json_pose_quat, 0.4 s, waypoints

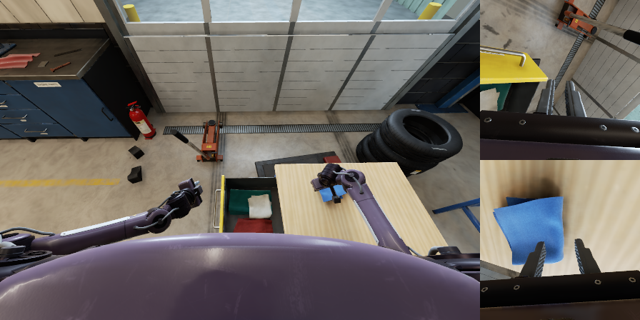R 435 -403 864, 15 -26 -95, -21 93 -29, 42. L 421 196 914, 67 -6 -74, 70 37 61, 15. Base. Head 0 58. Camera 123 0 1618, 53 0 -85, 0 -100 0
{"right": {"position": [0.435, -0.403, 0.864], "rotation": [0.058, -0.116, 0.982, -0.140], "gripper": 0.042}, "left": {"position": [0.421, 0.196, 0.914], "rotation": [0.311, 0.532, 0.767, 0.179], "gripper": 0.015}, "base": [0.000, 0.000, 0.000], "head": [0.001, 1.011]}

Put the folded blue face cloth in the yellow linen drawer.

{"right": {"position": [0.438, -0.414, 0.822], "rotation": [0.017, -0.110, 0.982, -0.153]}}
